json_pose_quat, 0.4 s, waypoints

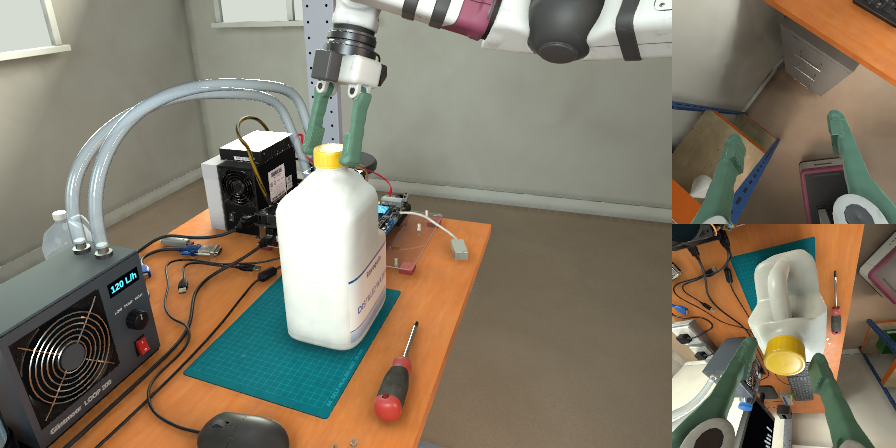R 423 -637 273, 30 11 -95, -33 94 1, 64. L 581 210 239, 44 0 -90, 10 -99 5, 100. Camera 652 -16 470, -31 -85 -42, -93 37 -5
{"right": {"position": [0.423, -0.637, 0.273], "rotation": [0.159, -0.165, 0.973, 0.031], "gripper": 0.064}, "left": {"position": [0.581, 0.210, 0.239], "rotation": [0.012, 0.973, 0.053, 0.223], "gripper": 0.100}}

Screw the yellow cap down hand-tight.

{"right": {"rotation": [0.155, -0.169, 0.973, 0.028]}, "left": {"position": [0.580, 0.210, 0.239]}}
